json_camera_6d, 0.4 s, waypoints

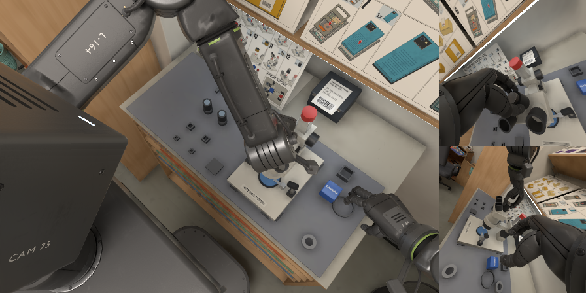R 276 134 600, -7 19 98, -42 -89 15, 45, tips 12 11 104, 20 68 105, 5 68 105, -8 34 55, -18 33 50. L 142 -8 689, 8 40 91, -34 87 -35, 27, tips 14 -18 105, 20 -57 105, 5 -57 105, -8 -34 55, -18 -33 50. Base. Camera 883, -5 -42 -91
{"right": {"position": [0.276, 0.134, 0.600], "rotation": [-0.904, 0.403, -0.140, -0.422, -0.895, 0.148], "gripper": 0.045, "thumb": [0.012, 0.011, 0.104], "index": [0.020, 0.068, 0.105], "middle": [0.005, 0.068, 0.105], "ring": [-0.008, 0.034, 0.055], "little": [-0.018, 0.033, 0.050]}, "left": {"position": [0.142, -0.008, 0.689], "rotation": [0.936, 0.282, -0.211, -0.342, 0.872, -0.351], "gripper": 0.027, "thumb": [0.014, -0.018, 0.105], "index": [0.020, -0.057, 0.105], "middle": [0.005, -0.057, 0.105], "ring": [-0.008, -0.034, 0.055], "little": [-0.018, -0.033, 0.050]}, "base": [0.000, 0.000, 0.000]}

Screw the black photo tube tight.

{"right": {"position": [0.276, 0.134, 0.600], "rotation": [-0.904, 0.403, -0.140, -0.422, -0.894, 0.149], "gripper": 0.045, "thumb": [0.012, 0.010, 0.104], "index": [0.020, 0.068, 0.105], "middle": [0.005, 0.068, 0.105], "ring": [-0.008, 0.034, 0.054], "little": [-0.017, 0.033, 0.049]}, "left": {"position": [0.142, -0.007, 0.688], "rotation": [0.254, 0.873, -0.416, -0.965, 0.260, -0.042], "gripper": 0.010, "thumb": [0.014, -0.041, 0.098], "index": [0.019, -0.049, 0.103], "middle": [0.005, -0.047, 0.101], "ring": [-0.008, -0.034, 0.052], "little": [-0.017, -0.033, 0.047]}, "base": [0.000, 0.000, 0.000]}
